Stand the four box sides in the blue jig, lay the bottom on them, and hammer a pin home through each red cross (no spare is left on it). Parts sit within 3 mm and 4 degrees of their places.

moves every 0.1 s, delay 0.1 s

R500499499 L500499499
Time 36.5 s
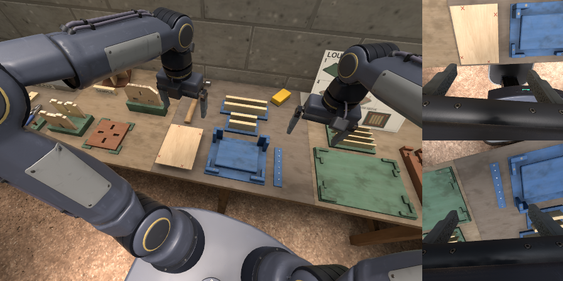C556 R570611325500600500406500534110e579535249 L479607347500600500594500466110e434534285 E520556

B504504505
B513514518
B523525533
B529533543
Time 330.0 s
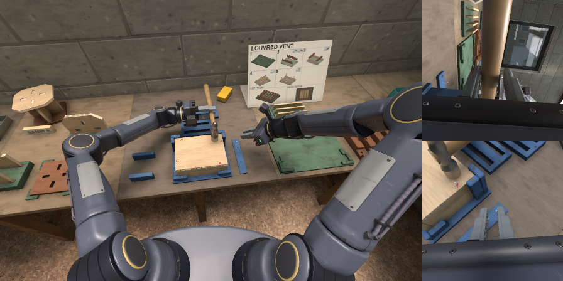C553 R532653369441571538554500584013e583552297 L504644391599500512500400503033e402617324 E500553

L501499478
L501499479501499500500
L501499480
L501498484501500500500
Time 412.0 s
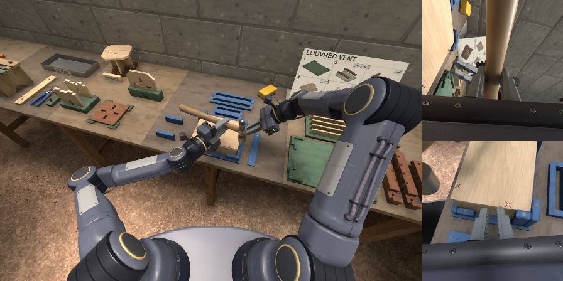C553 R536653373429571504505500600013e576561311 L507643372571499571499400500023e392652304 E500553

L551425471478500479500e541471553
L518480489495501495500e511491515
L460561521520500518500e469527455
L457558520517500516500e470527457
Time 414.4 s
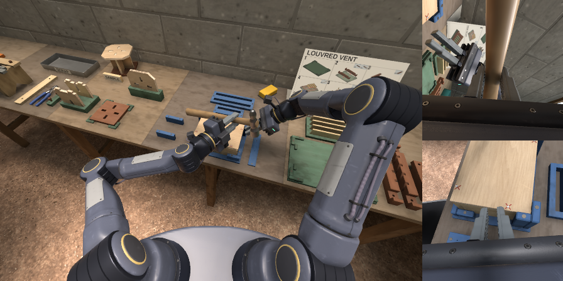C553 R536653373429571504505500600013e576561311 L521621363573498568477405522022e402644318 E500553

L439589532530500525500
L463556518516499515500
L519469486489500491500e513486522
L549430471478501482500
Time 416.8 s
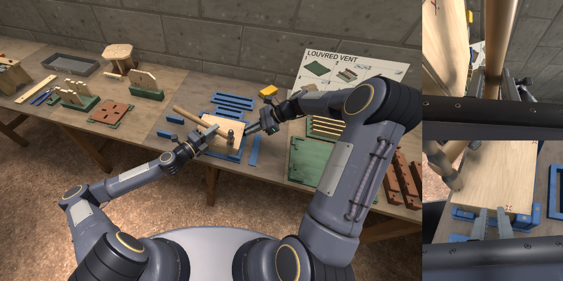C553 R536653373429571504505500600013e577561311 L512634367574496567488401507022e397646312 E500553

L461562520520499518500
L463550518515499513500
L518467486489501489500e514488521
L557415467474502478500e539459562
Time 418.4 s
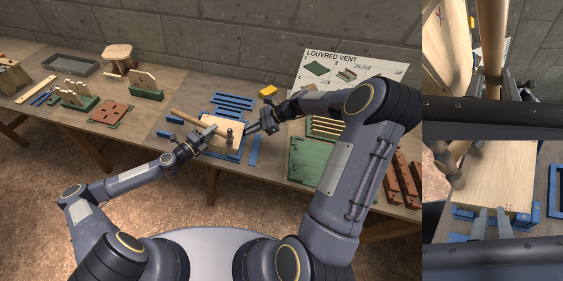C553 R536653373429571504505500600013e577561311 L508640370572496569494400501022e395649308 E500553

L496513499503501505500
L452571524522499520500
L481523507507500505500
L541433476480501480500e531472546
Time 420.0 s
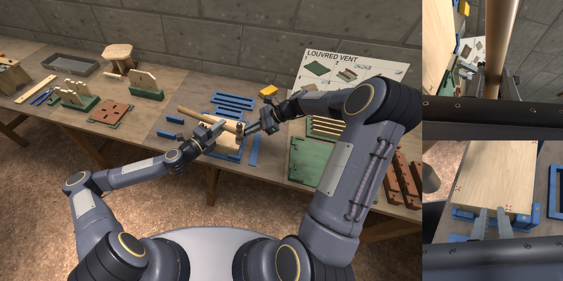C553 R535653373429571504505500600013e576561311 L516627364572498569483403515022e396644313 E500553

L462553518515500513500e476530459
L518468486490500489500e513485523
L558415467475501477500e541457564
L544438473481502484500e535470545
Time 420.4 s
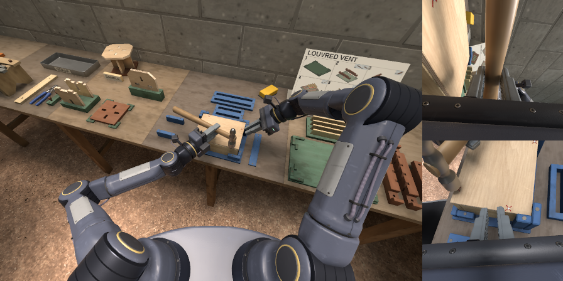C553 R536652373429571504505500600013e577560311 L513631367572497569486402511022e399644315 E500553

L515477488
hold
hold
L499498500501499499500
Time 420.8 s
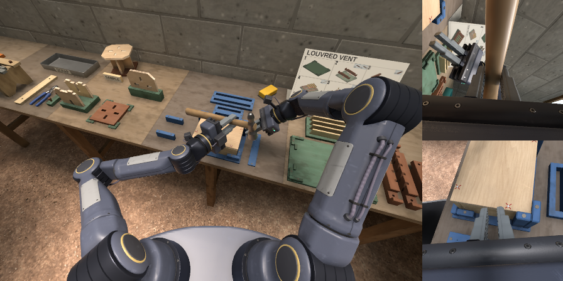C553 R536653373429571504505500600013e576561311 L520622362573499569478405522022e402642318 E500553

L494506505503498502500
L468546520515498514500
L440589534528498526500
L461558519516499516500
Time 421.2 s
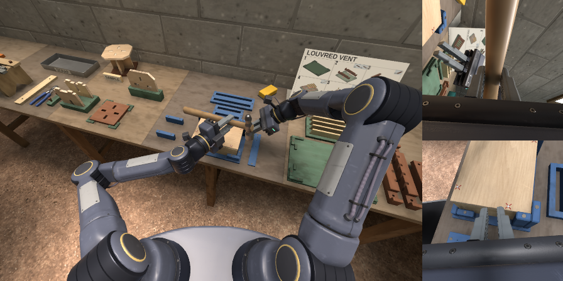C553 R535653373429570504505500600013e575561311 L511634368571498570491401506022e391650305 E500553

L521466485489500489500e515486524
L549430472480501482500e531463554
L507495494499501501500e501495505
L455568523521500520500
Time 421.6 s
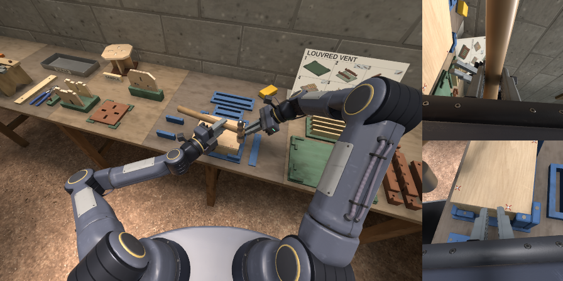C553 R535653373429570504505500600013e575561311 L515628366571498570485402513022e395646312 E500553

L471537513511500510500
L531450480484501484500
L545437474482501484500
L497512499504500505500
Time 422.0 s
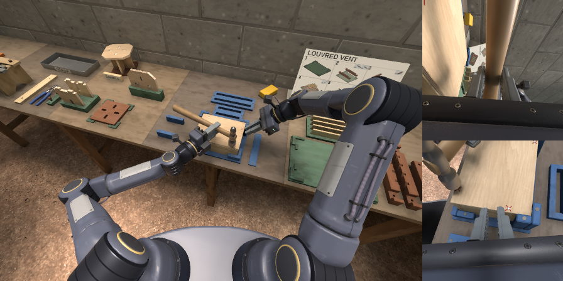C553 R536653373429571504505500600013e576561311 L514630367572497570486402511022e397644314 E500553

L453570524522499521500
L484518505505500504500e491513484
L541434476480501480500e530472545
L539447478485502488500
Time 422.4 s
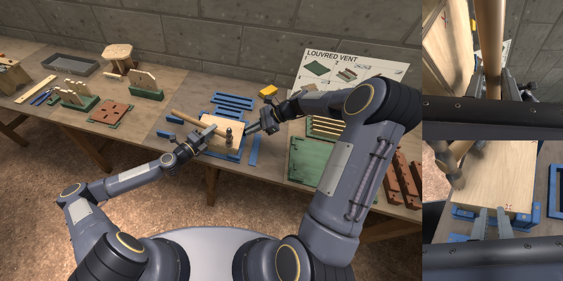C553 R536652373429571504505500600013e577560311 L508639370571497570493400503022e396647310 E500553

L484530506510501510500
L452569523521499519500
L494504499501500500500
L550424472477501478500e536465555
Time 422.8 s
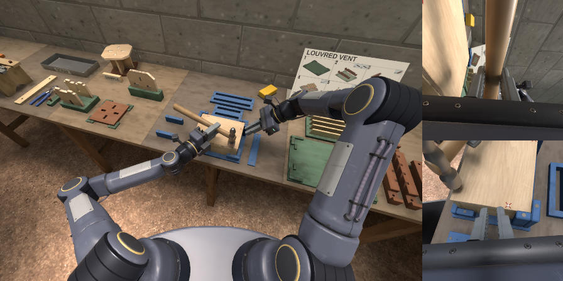C553 R536653373429571504505500600013e577561311 L504645372571497570500400496024e392651304 E500553

L555421468477502479500e541462557
L526464481489501491500e523483526
L503491495e506497505
Le501501500
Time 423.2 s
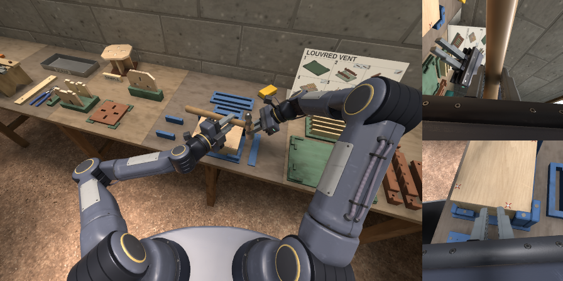C553 R536653373429570504505500600013e575561311 L519622363571499570479404520022e401641319 E500553

L500498498500500499500
hold
L499498499499499499500
L495498502499497501500
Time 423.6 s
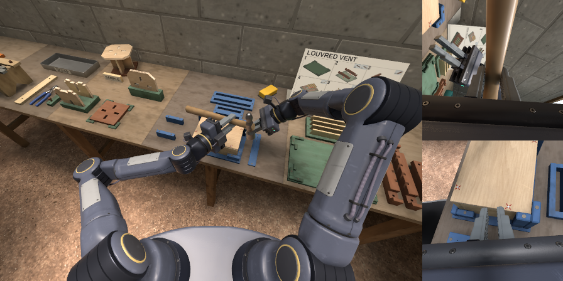C553 R536653373429571504505500600013e576561311 L519622363571499570478404520022e402642318 E500553

L491500505498494503500
L485501509496490506500
R501496498500500500540 L480502512495487508500
R504489496500500500540 L477502513494485509500
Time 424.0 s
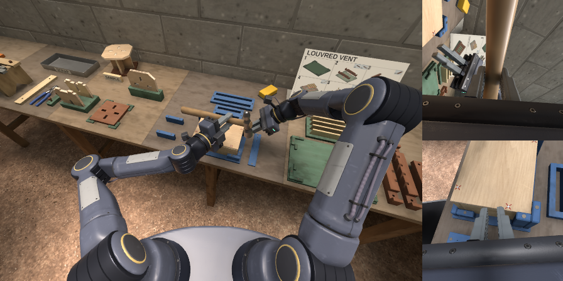C553 R536653373429571504505500600013e576560311 L515623366563507578483404522022e401634321 E500553

R508479492500500500540 L477503512494484509500
R513467485500500500540 L476503512494484509500
R515463479500502499529 L476503512494485509500e506482507
R512471475499509496500 L476502513494484509500
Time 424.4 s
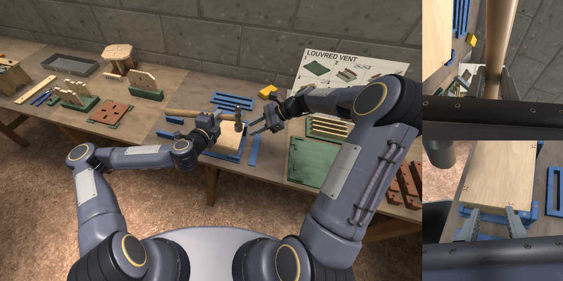C553 R540643369429571504505500600053e577553302 L505625372542521588491404528022e404624324 E500553

R507483473498515494500 L477502512495484509500
R504490470497517494500 L476502512495485509500
R503493468497518493500 L475502511494485509500
R502494468498518493500 L476501511494485508500e510487507
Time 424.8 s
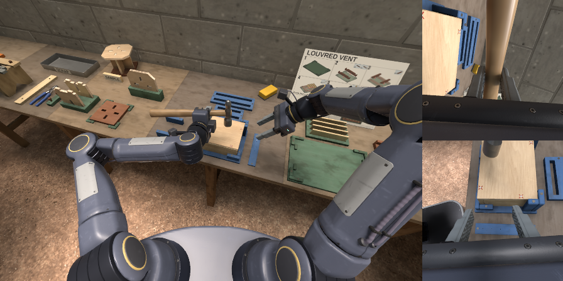C553 R543636358437576516526502596060e576541284 L495626378517533593497406534022e408616327 E500553

R502493467498518493500 L476502510494484506500e512492507
R503494467497517493500 L476502510493484501500e508498505
R503494470498515494500 L476502510493483496500
R502496478498511495500 L477502510493484494500
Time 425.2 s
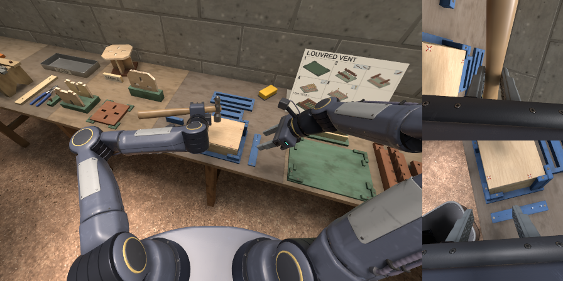C553 R544634344451583528550501586060e575536265 L484628383493543590494410543022e412615329 E500553

R502497487499507497500 L478502509493484493500
R500499494 L478503509493484493500e504495501
L479502509493484494500e501483500
L478501509493483494500e500476499
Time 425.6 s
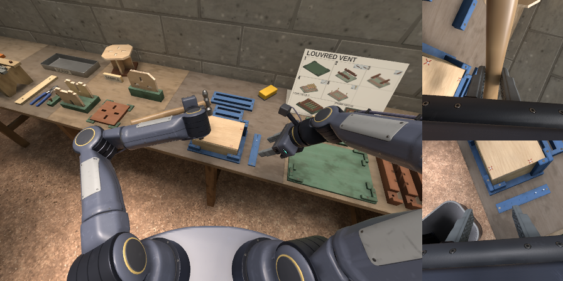C553 R545633340457585531558500582060e576535260 L475630388477554581475416549022e413612330 E500553

L477501508493483493500e501474498
L478501508493484493500e500474497
L479502508494484494500e501476497
L480502508494484494500e504480498
